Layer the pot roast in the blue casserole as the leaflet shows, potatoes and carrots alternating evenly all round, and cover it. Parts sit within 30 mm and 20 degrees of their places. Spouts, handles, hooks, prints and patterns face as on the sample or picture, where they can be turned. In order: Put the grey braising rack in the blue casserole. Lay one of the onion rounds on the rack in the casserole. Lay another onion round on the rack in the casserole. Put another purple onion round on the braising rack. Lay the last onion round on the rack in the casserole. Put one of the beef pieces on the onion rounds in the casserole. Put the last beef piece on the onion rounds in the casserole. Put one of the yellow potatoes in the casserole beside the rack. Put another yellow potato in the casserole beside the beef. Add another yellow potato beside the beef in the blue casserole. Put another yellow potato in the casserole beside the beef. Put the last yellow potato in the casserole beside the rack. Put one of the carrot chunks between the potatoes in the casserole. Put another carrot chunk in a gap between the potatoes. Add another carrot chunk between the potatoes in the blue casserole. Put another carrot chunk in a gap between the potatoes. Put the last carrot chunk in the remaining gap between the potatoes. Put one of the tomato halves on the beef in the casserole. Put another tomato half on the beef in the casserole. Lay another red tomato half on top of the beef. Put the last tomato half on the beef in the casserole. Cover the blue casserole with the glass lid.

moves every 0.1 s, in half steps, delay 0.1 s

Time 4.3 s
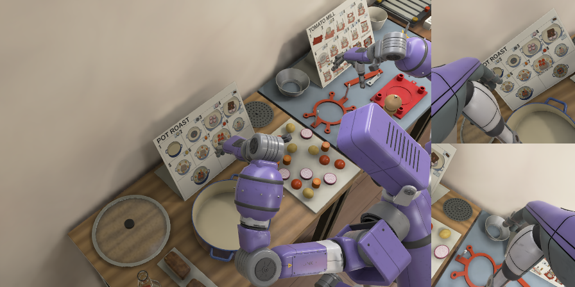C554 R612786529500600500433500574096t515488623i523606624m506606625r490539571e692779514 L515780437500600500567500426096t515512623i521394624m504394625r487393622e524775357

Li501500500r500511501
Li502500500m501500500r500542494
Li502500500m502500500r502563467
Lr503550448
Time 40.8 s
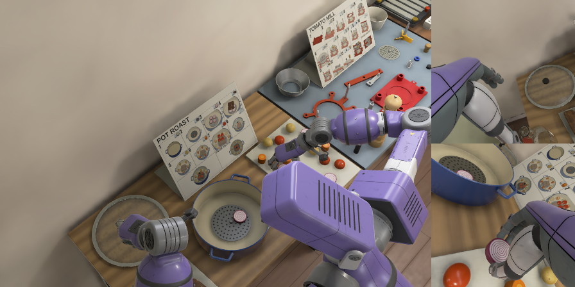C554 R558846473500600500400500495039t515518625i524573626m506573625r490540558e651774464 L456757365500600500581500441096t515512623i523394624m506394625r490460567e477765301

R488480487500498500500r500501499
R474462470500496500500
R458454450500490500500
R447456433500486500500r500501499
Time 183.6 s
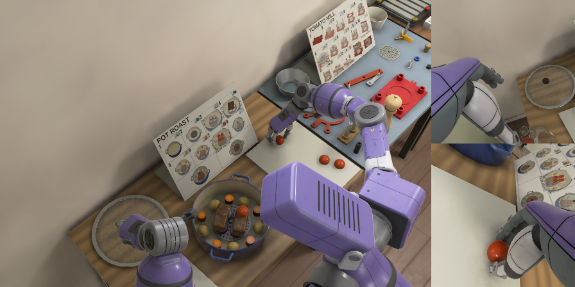C554 R559857514500600500411500454035t515520625i524570626m506571626r490540566e620782475 L456757365500600500581500441096t515512623i523394624m506394625r490460567e477765302

Rt501509498i499495498m500498498r500500498
R500488498t501510499i499496499m500499499r500500497
R497464495m500498499
R494446489498500500500r500500497
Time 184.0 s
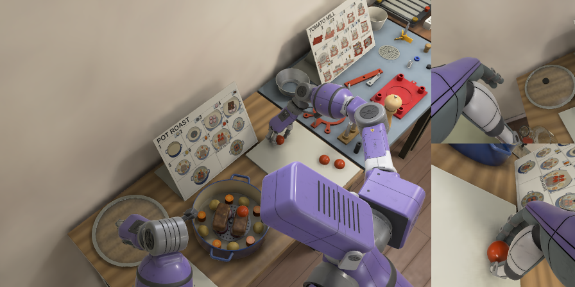C554 R559857514500600500411500454034t515521624i524569625m506570625r490540565e621781475 L456757365500600500581500441096t515512623i523394624m506394625r490460567e477765302

R490446479t500507499i500495499m500497499r500500497e521468496
R492462482e517474496
R494482490r500500497e506490499
hold
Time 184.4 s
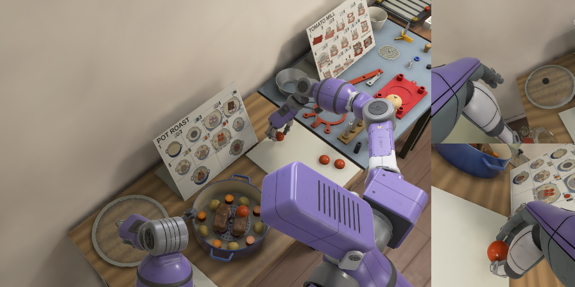C554 R557846511500600500411500454033t515522624i524570626m507570625r490540560e625776475 L456757365500600500581500441096t515512623i523394624m506394625r490460567e477765302

hold
Rt501507499r500501499
R496490489
R486474468502502500500
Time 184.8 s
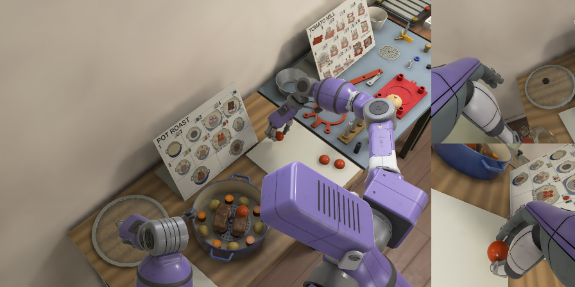C554 R557846511500600500411500454033t515522624i524569625m507570625r490540558e625776475 L456757365500600500581500441096t515512623i523394624m506394625r490460567e477765302

R475460443r499502499
R466458421500502500500
R459464405
R455474398498502500500
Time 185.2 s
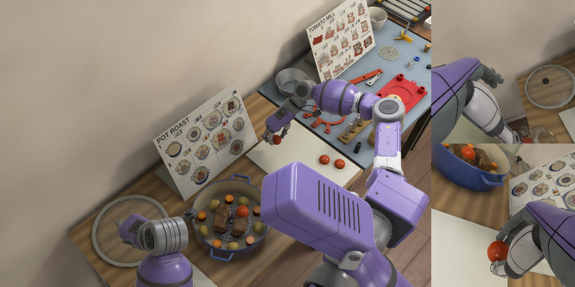C554 R552839500500600501410500455033t515522624i524569625m507570625r490543557e631774473 L456757365500600500581500441096t515512623i523394624m506394625r490460567e477765302

R455482396498504500500
R453488396e495488503
R454492394500502502500
R454496394500502502500
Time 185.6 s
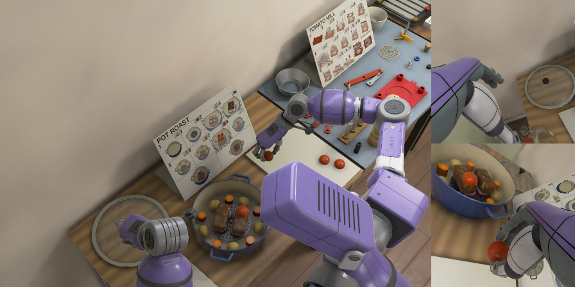C554 R543835478501600500410501457033t515522624i524569625m507570625r489543557e633772473 L456757365500600500581500441096t515512623i523394624m506394625r490460567e477765302

R453500396498504500500
R453500396498504500500e450486512
R455502396t502507499e442480512
R454504394500504502500
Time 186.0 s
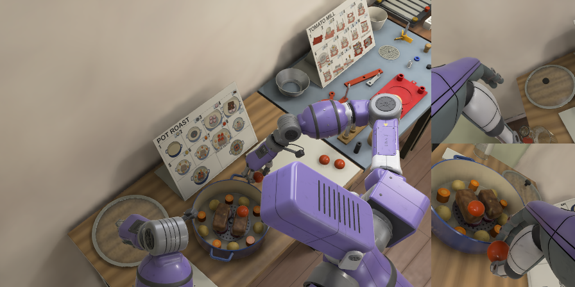C554 R534834458501600501409501459033t515522624i524569625m507570625r489543557e625770475 L456757365500600500581500441096t515512623i523394624m506394625r490460567e477765302

R453508396
R455512398
R459524407498502500500
R464536419498504500500
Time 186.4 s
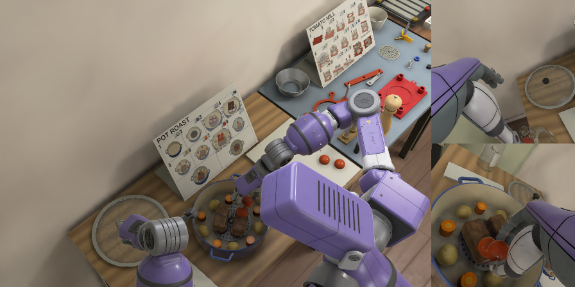C554 R523836433500600501408500461033t516522624i524569625m507570625r489543557e608768476 L456757365500600500581500441096t515512623i523394624m506394625r490460567e477765302

R476542442
R486538468e460520493
R494526490e482512496
R498510498
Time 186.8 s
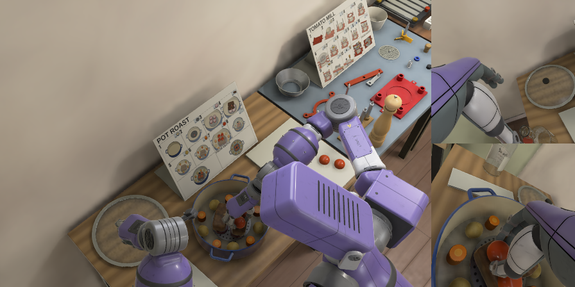C554 R517844420501600500407501462033t516522624i524569625m507570625r489543557e594772475 L456757365500600500581500441096t515512623i523394624m506394625r490460567e477765302

hold
hold
hold
Rt500504500i499498500m500499500
Rt499500500i500499500m500499500
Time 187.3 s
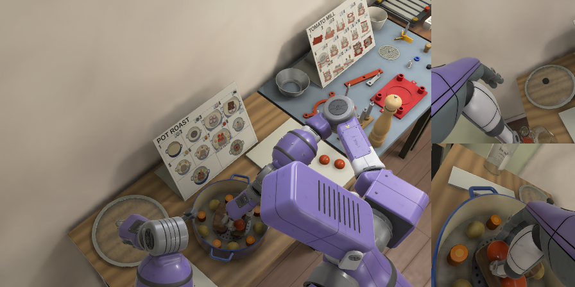C554 R517845420500600500407500462033t516522624i524569625m507570625r489543557e594773475 L456757365500600500581500441096t515512623i523394624m506394625r490460567e477765302

R500498500t500499500i500501500m500501500
R500494502t500498500i500502500m500502500
R505482505t501498500i500503500m500503500
R514470511t500497500i500503500m500503500
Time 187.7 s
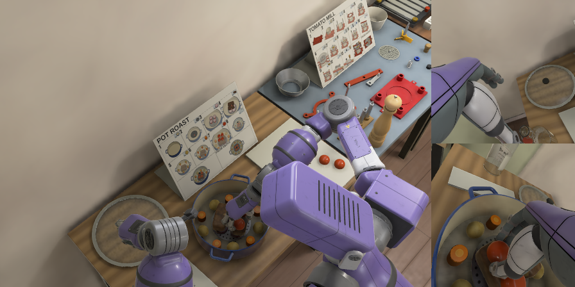C554 R517845420500600500407500462036t515520625i524571626m507571625r489543557e594773475 L456757365500600500581500441096t515512623i523394624m506394625r490460567e477765302

R534462530t500496500i500506500m500505500r500498504
R557462549r500499505
R573472561m500503500r500499505
R578482566r501499505
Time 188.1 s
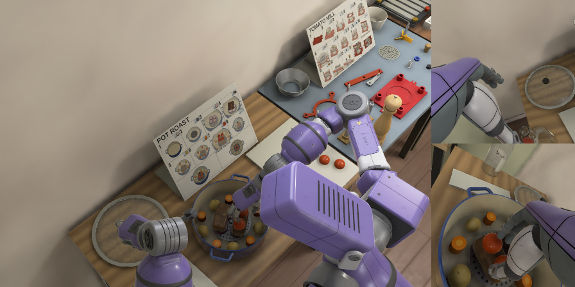C554 R522838424500600500407500462044t515517625i524576626m507576625r489542559e606769476 L456757365500600500581500441096t515512623i523394624m506394625r490460567e477765302

R581490571
R582496573r500499503
R583498571
R583500571r500500501
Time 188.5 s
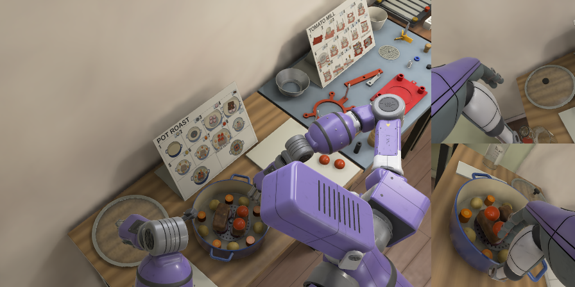C554 R541835441500600500407500462047t515515625i524578626m507577625r490540565e632771473 L456757365500600500581500441096t515512623i523394624m506394625r490460567e477765302

R582502573
R583502571
R583502571e571526448
R583502571e560528452
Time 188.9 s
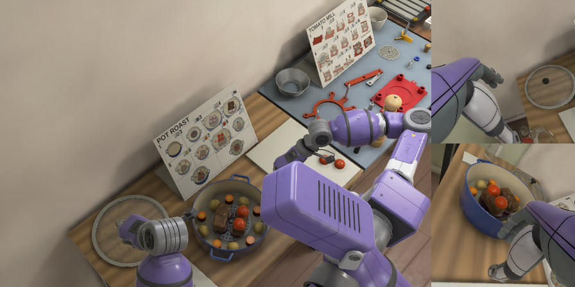C554 R559835456500600500407499462047t515515625i524578626m507577625r490540566e653776463 L456757365500600500581500441096t515512623i523394624m506394625r490460567e477765302

R581502571e546526457
R581504571
R582504573
R582506573
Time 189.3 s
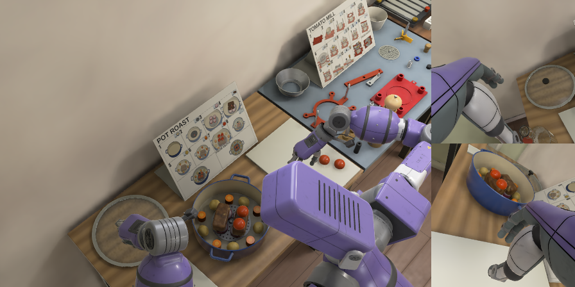C554 R574835469499600499407499462047t515515625i524578626m507577625r490540566e664781453 L456757365500600500581500441096t515512623i523394624m506394625r490460567e477765302

R581510571e514510483
R575512568e508508490
R562518554e503504497
R543522538e500506498
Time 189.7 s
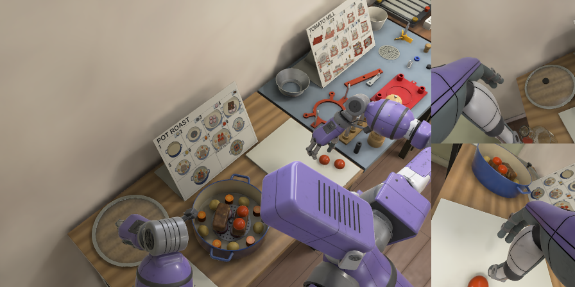C554 R594837486499600499407499462047t515515625i524578626m507577625r490540566e668783449 L456757365500600500581500441096t515512623i523394624m506394625r490460567e477765302

R520514519e498504502
Re500498500
hold
hold
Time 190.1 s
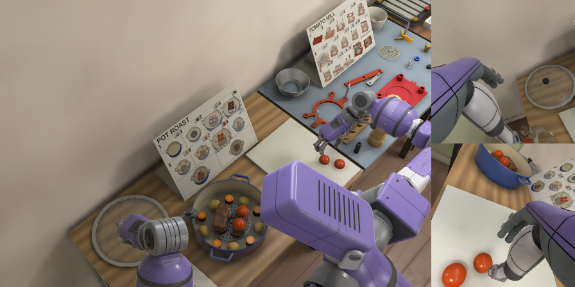C554 R600840491500600500407500462047t515515625i524578626m507577625r490540566e668784449 L456757365500600500581500441096t515512623i523394624m506394625r490460567e477765302

hold
hold
R500526500
R500550502
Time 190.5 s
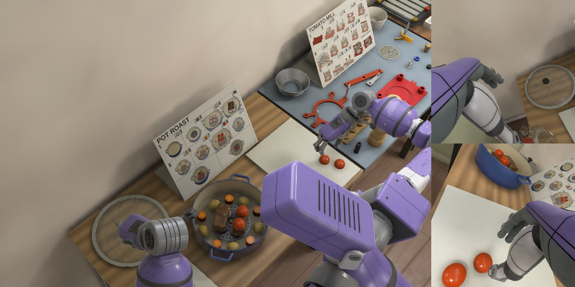C554 R600840491500600500407500462047t515515625i524578626m507577625r490540566e668784449 L456757365500600500581500441096t515512623i523394624m506394625r490460567e477765302

R500566502
R500568500
R500556500502500500500
R500536500
